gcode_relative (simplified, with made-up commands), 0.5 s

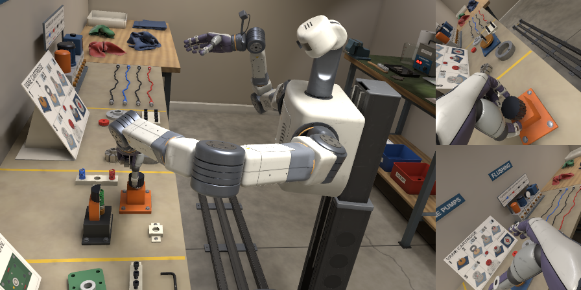R 427 -376 368, 79 49 -35, 54 -84 5, 96, tips 15 -12 123, 21 106 124, 4 106 125, -13 107 122, -28 104 102. L 542 103 95, -1 0 -100, -11 99 0, 33, tips 15 -14 124, 15 -80 126, 6 -44 74, -10 -41 66, -21 -39 60. Base. Camera 362 1142 724, -4 -90 -44, -99 -1 11

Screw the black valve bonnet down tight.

T2 G91 G1 X0.2 Y-0.5 Z-0.2 A0.0 B0.2 C35.6 S32.2
